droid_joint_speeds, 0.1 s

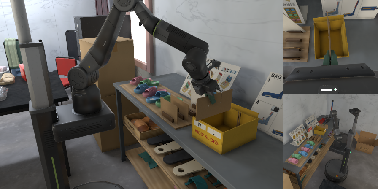R joints 44 44 73 32 48 -69, 531 -404 219, 50 6 -86, 11 -99 -1, 2. Torso joints 525. Base. Camera -128 -1173 621, 37 86 -35, 91 -40 -4

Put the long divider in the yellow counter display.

[-0.26, 0.20, -0.39, -0.28, 0.12, 0.44, 1.00, 0.000, 0.000, 0.000, 0.00]
